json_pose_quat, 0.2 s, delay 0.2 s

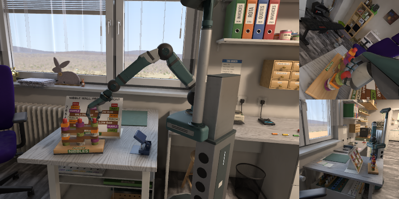R 453 480 947, 0 2 -100, 66 75 1, 16, tips 13 30 124, 26 60 125, 7 63 125. Base. Camera -547 1021 1341, 69 -69 -23, -70 -71 4
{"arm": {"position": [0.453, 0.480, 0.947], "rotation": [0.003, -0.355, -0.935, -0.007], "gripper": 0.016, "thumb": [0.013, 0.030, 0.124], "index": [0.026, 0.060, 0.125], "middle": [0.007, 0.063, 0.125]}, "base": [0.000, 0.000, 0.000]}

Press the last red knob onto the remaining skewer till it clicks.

{"arm": {"position": [0.452, 0.480, 0.935], "gripper": 0.001, "thumb": [0.021, 0.063, 0.109], "index": [0.021, 0.042, 0.117], "middle": [0.006, 0.047, 0.117]}}
